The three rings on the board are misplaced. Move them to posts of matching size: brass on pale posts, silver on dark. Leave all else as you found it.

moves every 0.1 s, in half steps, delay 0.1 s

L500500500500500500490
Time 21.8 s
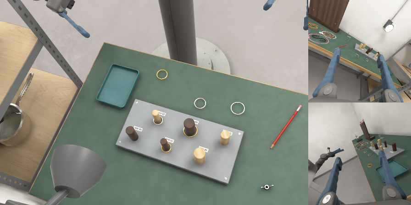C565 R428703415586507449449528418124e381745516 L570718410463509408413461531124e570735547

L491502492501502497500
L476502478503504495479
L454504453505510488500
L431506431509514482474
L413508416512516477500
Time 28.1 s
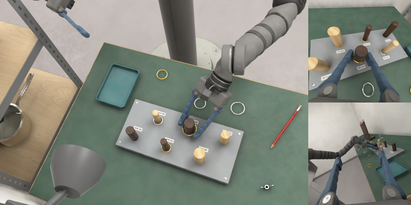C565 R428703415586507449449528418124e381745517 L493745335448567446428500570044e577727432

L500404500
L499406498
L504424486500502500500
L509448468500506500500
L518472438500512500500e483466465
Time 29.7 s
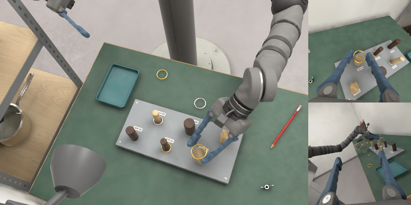C565 R428703415586507449449528418124e381745516 L500731312440567455440500580044e570709416

L500504500
L503512501
L503522501
L503526501
L501528502
L500530500
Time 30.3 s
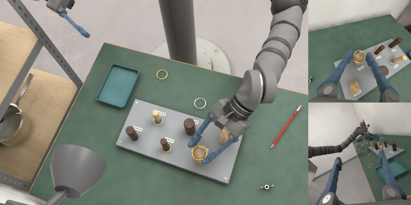C565 R428703415586507449449528418124e381745517 L500735312440567455440500580044e570711417

L500538500
L500550500
L500558500
L500560500
L500552500
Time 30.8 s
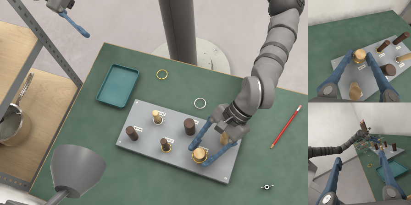C565 R428703415586507449449528418124e381745517 L500745312440567455440500580044e569715419

L500536500
L500522500500500500510
hold
hold
hold
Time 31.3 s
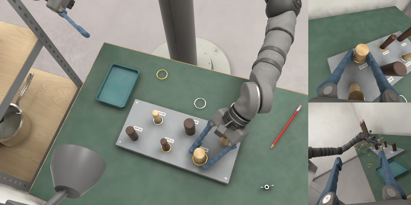C565 R428703415586507449449528418124e381745517 L500750312440566455440500580044e568717419

hold
hold
hold
hold
L500482500e499498498
L500462500e503490495
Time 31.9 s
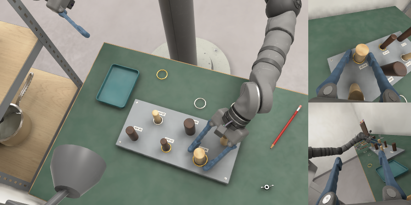C565 R428703415586507449449528418124e381745517 L500749312440566455440500580055e568716419

L500434500e509478489
L502418499e514468485
L502408499e516462483
L498412501502500499473
L483430507
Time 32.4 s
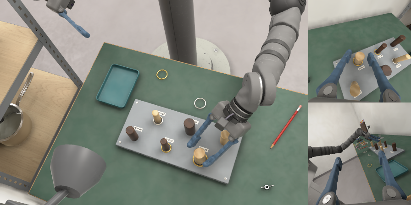C565 R428703415586507449449528418124e381745516 L500734312440567455440500580055e570710417

L464452513
L431472526501500497500
L402486535
L387498539501502497500
L394510537e450518495
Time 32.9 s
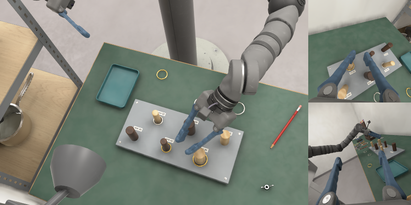C565 R428703415586507449449528418124e381745516 L486727318441568456440500580028e566709414

L419518529
L446522521
L472516511
hold
hold
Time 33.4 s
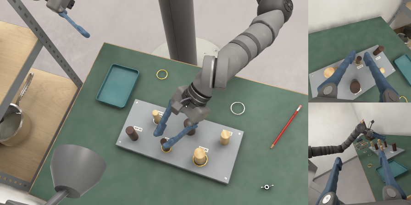C565 R428703415586507449449528418124e381745516 L474731322441568457441500581028e560712414

hold
hold
L500518500499500498500
L500538500
L500564500497502497500
L501582497494502495500
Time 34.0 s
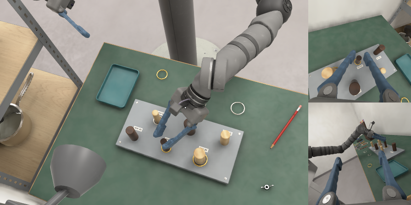C565 R428703415586507449449528418124e381745517 L474736322442568456441501581028e560714415

L503586497
L505576494495500497500
L505558494
L503542497
L502530499
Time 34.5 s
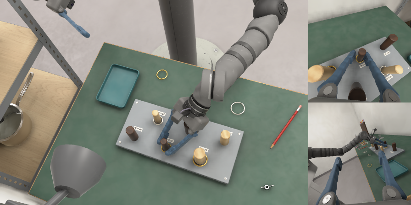C565 R428703415586507449449528418124e381745517 L474750321442568455442505581028e558720419

L499522503e492514509
L496524508
L491522513
L490518514504498499500
L490512514504498499507
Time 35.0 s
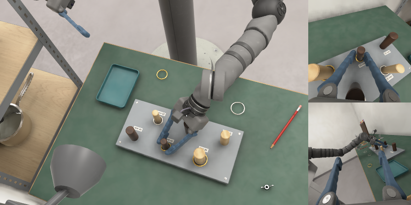C565 R428703415586507449449528418124e381745516 L474751322442568454441504581029e558721420

L489504512
L488500514
hold
hold
hold
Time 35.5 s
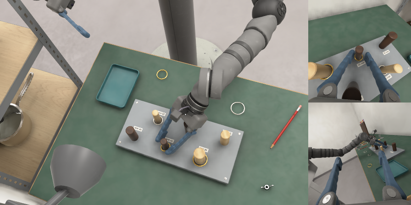C565 R428703415586507449449528418124e381745517 L474751323443568454440504580035e558721420

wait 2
L490504509505502503500
L490506509506502505490
L490506509506502506500
L488506510506502505500
hold
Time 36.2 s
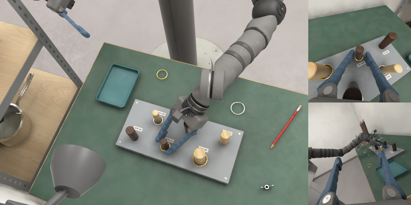C565 R428703415586507449449528418124e381745517 L474751323442568455440502580030e558721420

hold
hold
L487504512
L491502505
L497498497
L499484496
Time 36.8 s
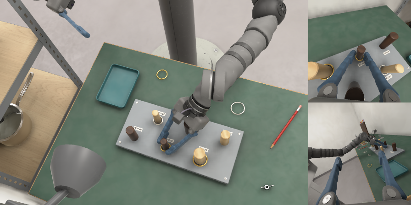C565 R428703415586507449449528418124e381745517 L474751322442568456440501580028e558721419

L497466497
L497438499
L498422501
L499436498
L500466500
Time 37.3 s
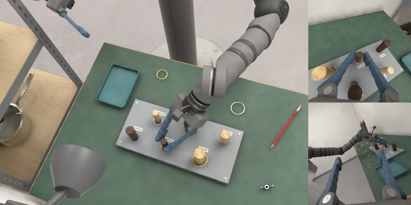C565 R428703415586507449449528418124e381745516 L474740322441568457441500581025e559716416

hold
hold
L500504500500500500509
R500500500 L500512500
L500528500
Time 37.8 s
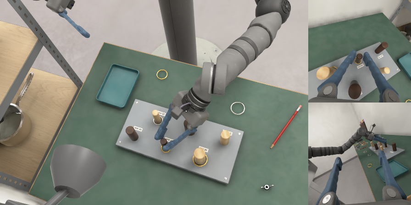C565 R428703415586507449449528418124e381745516 L474739322441568457441500581025e559715416

L500544500
L497552497
L494552495
L492540496
L495530497
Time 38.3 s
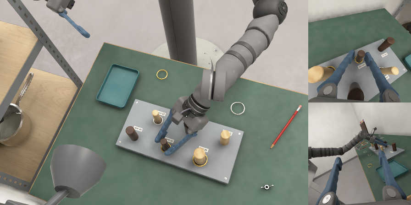C565 R428703415586507449449528418124e381745516 L473748321441568457441500581034e557718418

L499516498
hold
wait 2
L500500500500500500493
hold
hold
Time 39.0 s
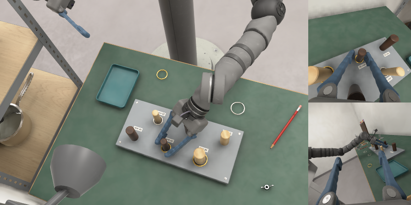C565 R428703415586507449449528418124e381745516 L473750321441568457441500581034e557719418

hold
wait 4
L503502501
hold
L503496501497500499500
L503488503494500495500
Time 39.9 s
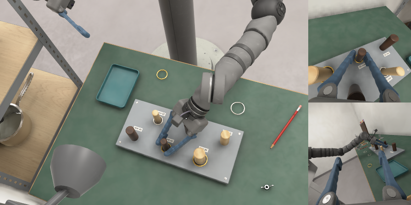C565 R428703415586507449449528418124e381745516 L473751321441568457441500581027e557719418

L505486503492500496500
L508492498
L508504493497500499500
L505516494
L501520497
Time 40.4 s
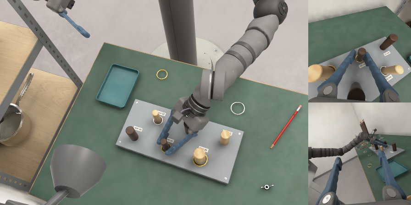C565 R428703415586507449449528418124e381745516 L474749321442568455441504581027e559719419

L500524500
L497522505
L493522511
L491520513
L491512511
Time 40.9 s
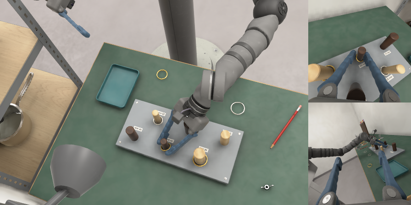C565 R428703415586507449449528418124e381745516 L474751322442568454441504581028e559720419

L490506514502500499506
L488500516
hold
L488500514
L490500509
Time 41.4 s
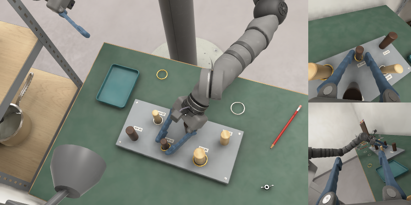C565 R428703415586507449449528418124e381745516 L473751323443568454441504580036e559721420

hold
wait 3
L490504509505502503500
L490506509508502506490
L490506509508502506500
hold
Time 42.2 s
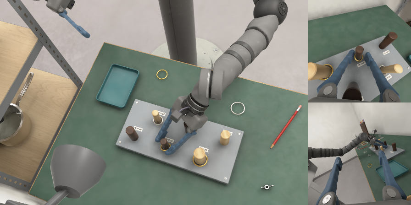C565 R428703415586507449449528418124e381745516 L473751323442568455440502580036e559720419

hold
hold
hold
hold
L494502506
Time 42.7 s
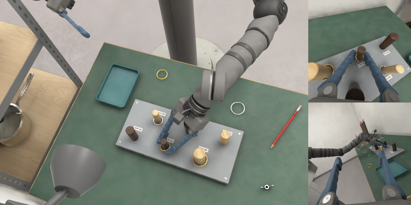C565 R428703414586507449449528418124e381745516 L474751322442568456440501580028e559720419

L497498499
L499484498
L497466499e500488492
L498438501e504480486
L498418501
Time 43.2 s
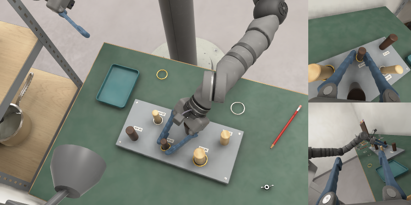C565 R428703415586507449449528418124e381745517 L474748322441568457441500581026e559718418

L500420500
L500448500
hold
hold
hold
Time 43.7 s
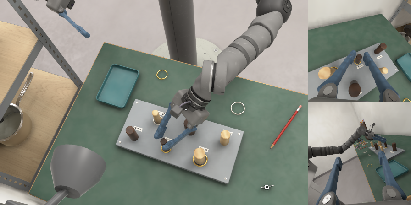C565 R428703415586507449449528418124e381745516 L474736322441568457441500581026e560713415

L500504500500500500510
L500512500
L500534500
L500552500
L497566497
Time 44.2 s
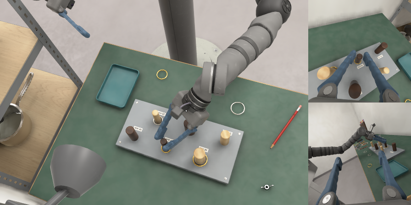C565 R428703415586507449449528418124e381745516 L474742322441568457441500581036e560715416

L494566495
L494552495
L495534497
L497518499
L500508500
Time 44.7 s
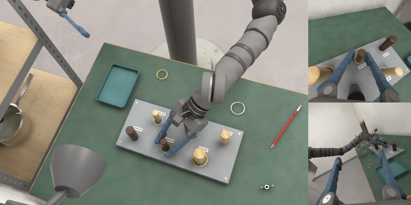C565 R428703415586507449449528418124e381745516 L473750321441568457441500581036e557719418

hold
hold
L502500499500500500492
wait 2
L500500500
hold
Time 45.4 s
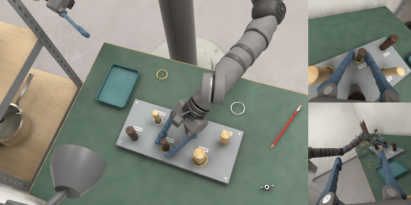C565 R428703415586507449449528418124e381745516 L473751321441568457441500581028e557719418

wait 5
L503496501497500497500
L504488505492500494500
L508486504492500494500
L508492498492500496500
L508504493
